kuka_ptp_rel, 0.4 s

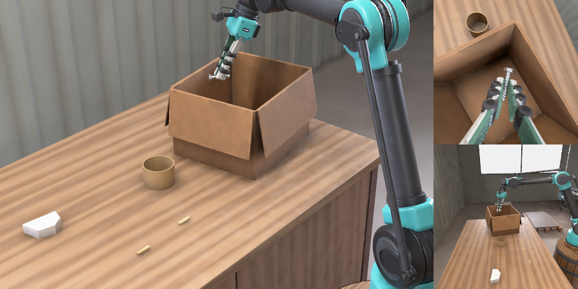R joints 24 28 96 24 86 98, 905 -243 1056, 22 34 -91, 84 -55 0, 8. Camera -276 1046 1830, 59 -64 -49, -74 -67 -2

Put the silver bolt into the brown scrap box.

PTP_REL {A1 -0.36, A2 2.15, A3 11.56, A4 -1.93, A5 -1.11, A6 2.90}
GRIP(0.0)
